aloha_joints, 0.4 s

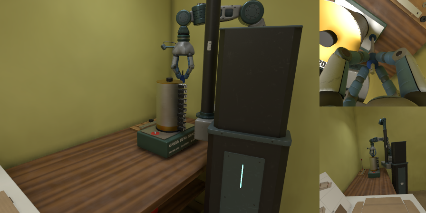R joints 13 -117 15 85 0 80 133, 127 340 338, 0 0 -100, 87 -49 0, 27, tips 0 -23 157, 22 0 157, 0 23 158, -24 0 157. Torso joints 578. Base. Camera -922 -41 478, 87 42 -26, 43 -90 0
[0.232, -2.047, 0.257, 1.488, -0.001, 1.398, 2.323, 0.17, 0.000, -0.023, 0.157, 0.022, 0.000, 0.157, 0.000, 0.023, 0.158, -0.024, 0.000, 0.157, 0.578, 0.000, 0.000, 0.000]

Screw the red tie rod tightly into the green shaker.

[0.222, -2.039, 0.252, 1.494, -0.002, 1.396, 2.241, 0.18, 0.000, -0.023, 0.157, 0.023, 0.000, 0.157, 0.000, 0.025, 0.158, -0.024, 0.000, 0.157, 0.578, 0.000, 0.000, 0.000]
